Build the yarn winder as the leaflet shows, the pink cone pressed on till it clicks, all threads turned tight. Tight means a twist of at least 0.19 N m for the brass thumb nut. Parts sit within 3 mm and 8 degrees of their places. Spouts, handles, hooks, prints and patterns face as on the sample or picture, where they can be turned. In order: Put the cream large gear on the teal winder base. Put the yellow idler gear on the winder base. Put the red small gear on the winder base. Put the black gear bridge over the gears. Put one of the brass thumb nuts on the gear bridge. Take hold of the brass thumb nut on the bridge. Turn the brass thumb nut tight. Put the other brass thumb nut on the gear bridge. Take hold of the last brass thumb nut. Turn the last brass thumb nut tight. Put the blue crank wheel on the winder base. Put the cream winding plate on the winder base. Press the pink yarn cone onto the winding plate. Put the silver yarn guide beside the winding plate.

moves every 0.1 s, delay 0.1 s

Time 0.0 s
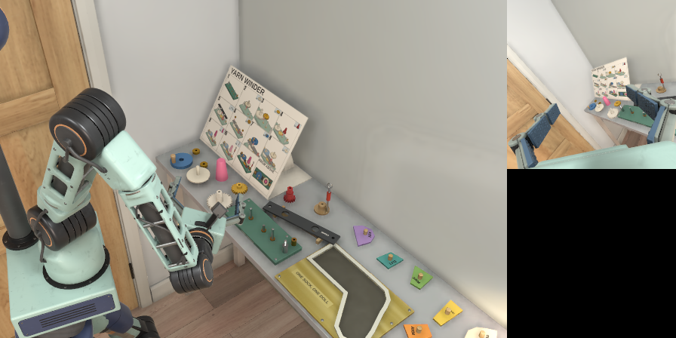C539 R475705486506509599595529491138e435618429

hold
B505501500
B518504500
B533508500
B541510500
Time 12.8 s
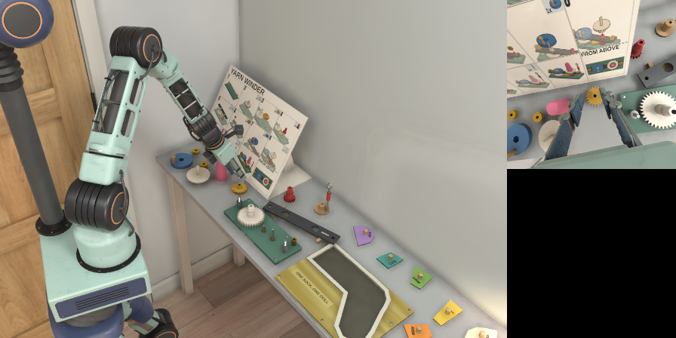C539 R491774581534590527565499424040e436634529

R503524500
R501521500501500500500
R500513500
R500506499
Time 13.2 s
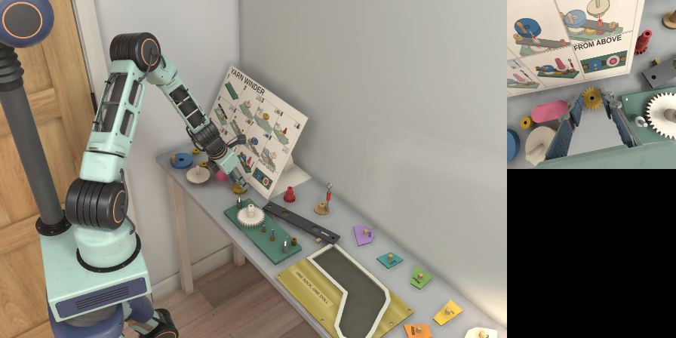C539 R492782581533590528565499424040e433642536

hold
hold
hold
R500499500500500500469
hold
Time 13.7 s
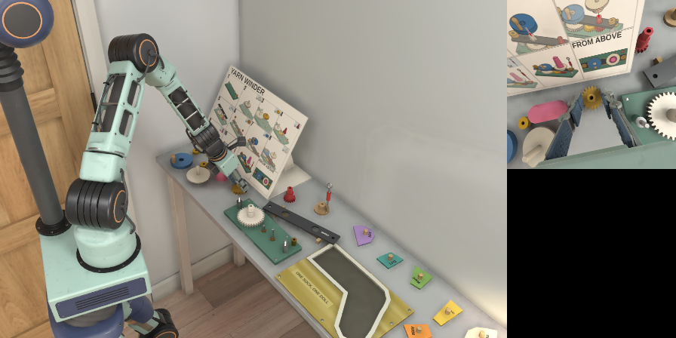C539 R492783581533590528565500424040e432643538

R500500500
hold
hold
hold
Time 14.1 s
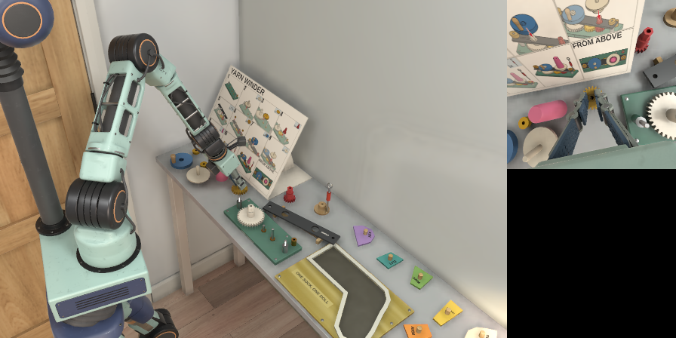C539 R492783581533590528565500424017e432643538

hold
hold
hold
hold
R500493500
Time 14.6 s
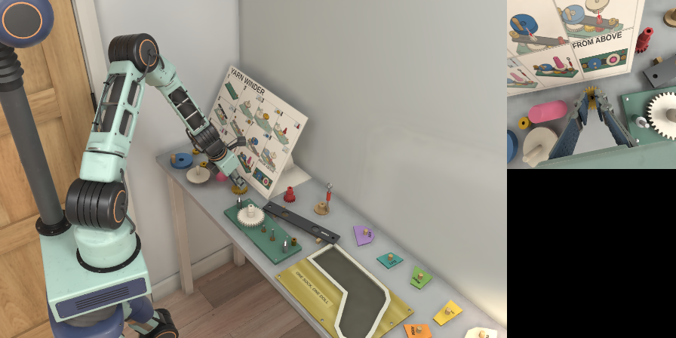C539 R492783581533590528565500424016e432643538

R500485499
R502472495
R506462488
R510462476500501500500
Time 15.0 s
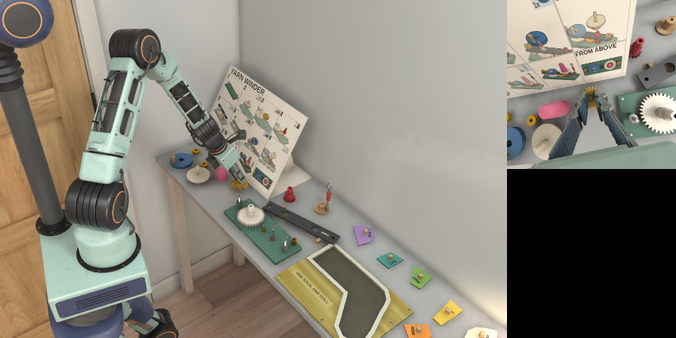C539 R493774579534590528565499424016e435637532

R514470466500502500500
R517481458500502500500
R518491454499502500500
R518496453499503500500
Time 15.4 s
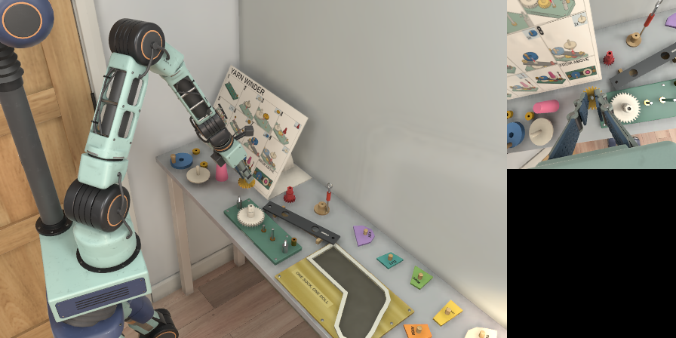C539 R499763563534590527563500422016e440625516

R519497452500503500500
R519498451500502500500
R518502454499503500500
R516514459499503500500
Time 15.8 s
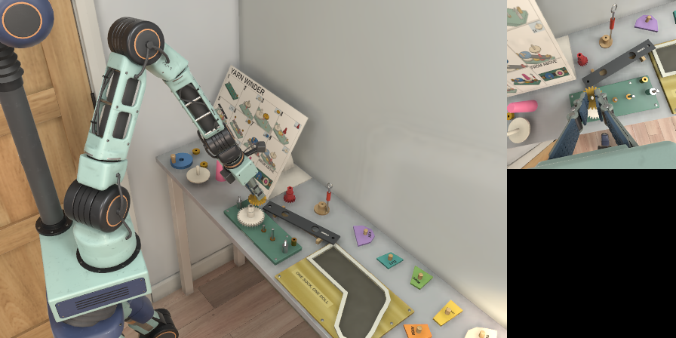C539 R506761542535590526560500420016e441622510

R512524468
R507522483499501500500
R503516493
R501509499
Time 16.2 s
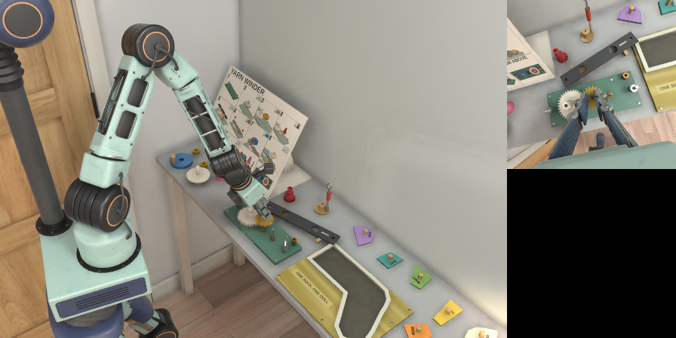C539 R510770530535590525558500418016e445627516

hold
hold
hold
hold
R499501500500502500500
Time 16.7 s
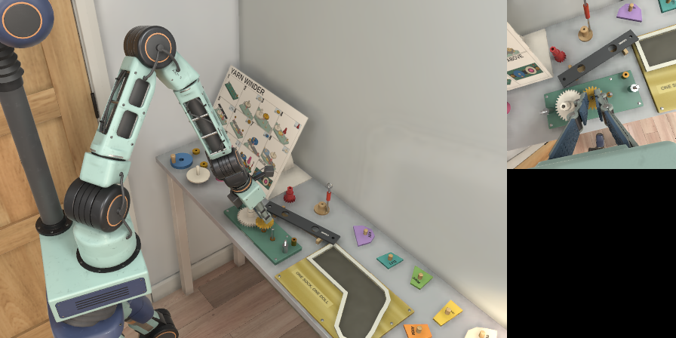C539 R510771530535590524558500418016e446630519

R498502499500503500500
R498504499500502500500
R499506500500502500500
R500506501
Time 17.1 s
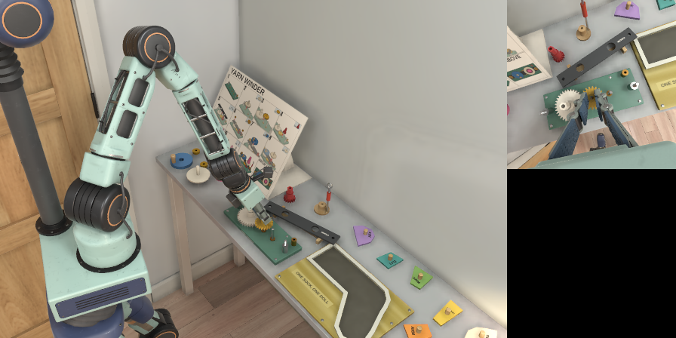C539 R510772530536590523555500417016e445631521

R500505501
R500503500
hold
hold
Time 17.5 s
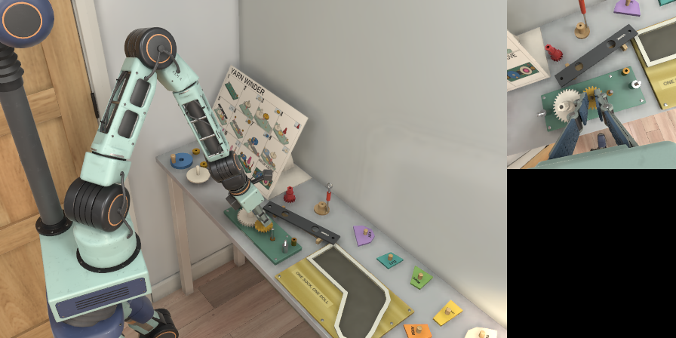C539 R510774530536590523554499416016e445633523

R500505500
R500509500
R500511500
R499510500
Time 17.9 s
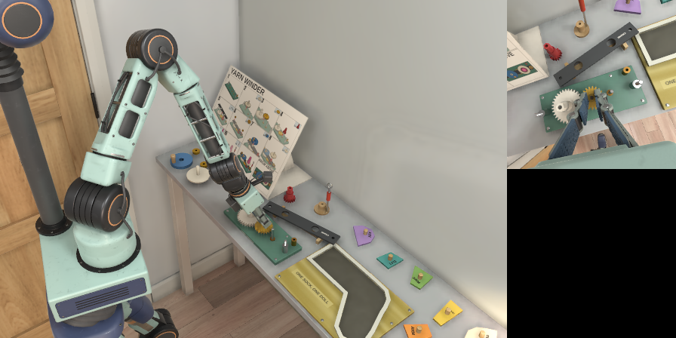C539 R510776530536590523554500416016e446635525

R499506500
hold
R499503500500500501500
hold
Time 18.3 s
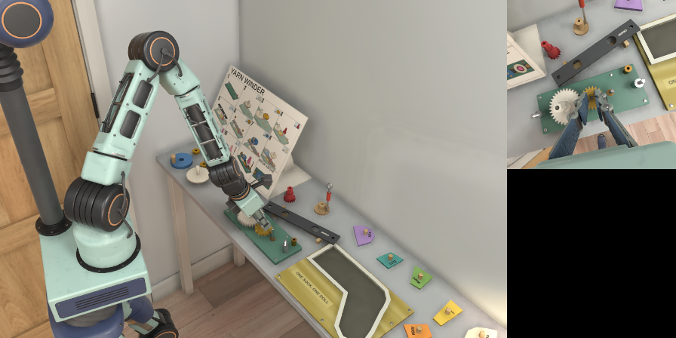C539 R510778530537590523554499416016e446637527

hold
R499503500500500501511
hold
hold
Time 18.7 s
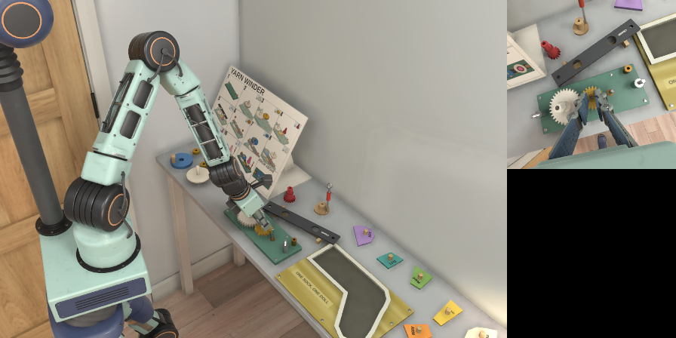C539 R510778530536590523554500416017e446637527

hold
hold
hold
R501494501500499500500
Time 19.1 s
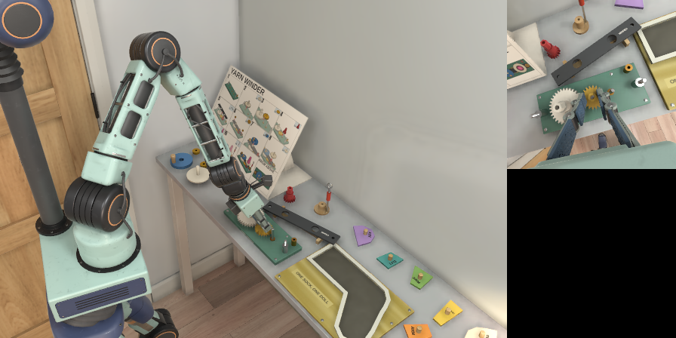C539 R510779530536590523554500416027e447637527

R503487504500496499500
R510480515501487499500
R517478527501476499507
R524483537502468498500
